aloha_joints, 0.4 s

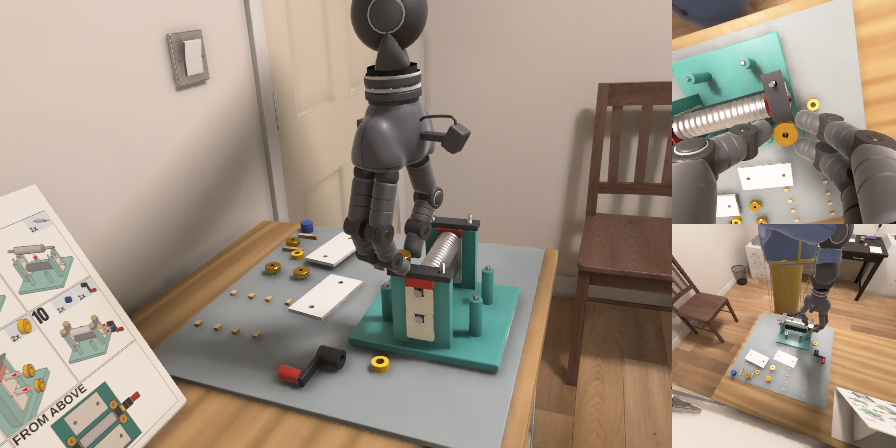R joints 106 17 -110 100 -73 13 123, 745 24 146, -1 0 -100, 66 75 0, 23, tips 0 -24 176, 15 21 178, -15 22 178. Torso joints 714. Camera 778 612 429, 7 -92 -38, -100 -4 -8
[1.857, 0.293, -1.920, 1.739, -1.268, 0.228, 2.152, 0.15, 0.000, -0.024, 0.176, 0.015, 0.021, 0.178, -0.015, 0.022, 0.178, 0.714]

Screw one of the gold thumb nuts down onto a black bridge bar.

[1.921, 0.270, -2.009, 1.746, -1.180, 0.278, 1.359, 0.16, 0.000, -0.023, 0.176, 0.015, 0.022, 0.178, -0.015, 0.022, 0.178, 0.713]
